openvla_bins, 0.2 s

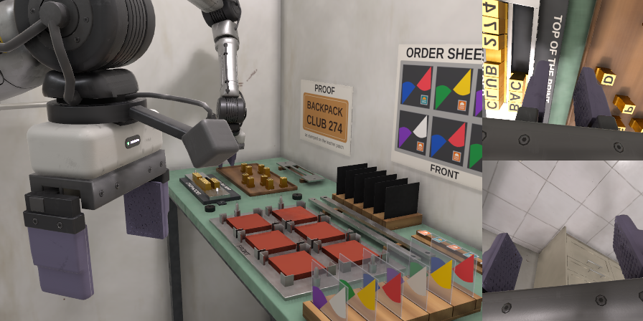R -102 68 367, 2 97 25, -35 24 -91, 94. L -50 0 1430, -11 83 54, 92 -12 37, 28. Base. Camera 1326, -2 -97 -25

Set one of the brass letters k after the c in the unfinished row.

128 128 128 128 128 128 255 159 121 152 128 129 130 87 128 128 128
